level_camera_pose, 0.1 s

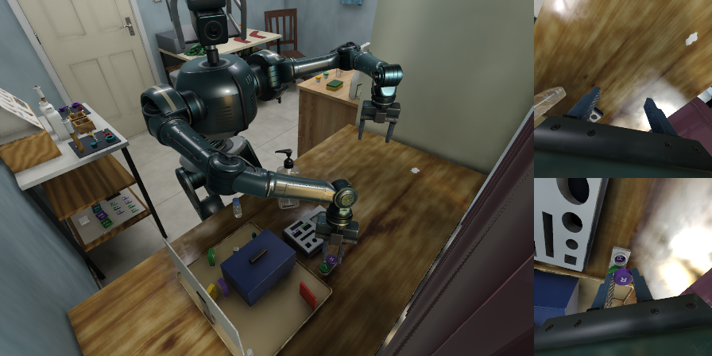R 156 691 452, -7 96 -26, 97 1 -25, 31. L 342 510 798, 0 100 0, 96 0 -29, 78. Base. Camera 744, -3 65 76, 100 5 0
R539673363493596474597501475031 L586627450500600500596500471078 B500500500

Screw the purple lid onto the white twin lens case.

R539673363493596474597501474026 L586628450
